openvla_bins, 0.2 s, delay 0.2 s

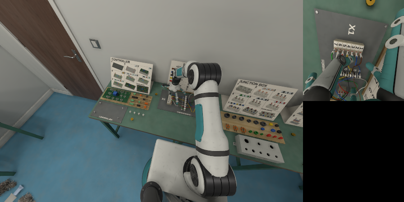R 196 -66 1026, 1 55 83, 85 -44 28, 95, tips 0 -8 147, 117 -38 125, 26 36 147, -67 92 131, -110 -35 131. Base. Camera 1760, 0 -55 -83

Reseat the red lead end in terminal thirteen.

129 130 130 128 128 128 154 128 128 128 128 128 128 128 128 128 128 128 128 128 128 128 128 128 128
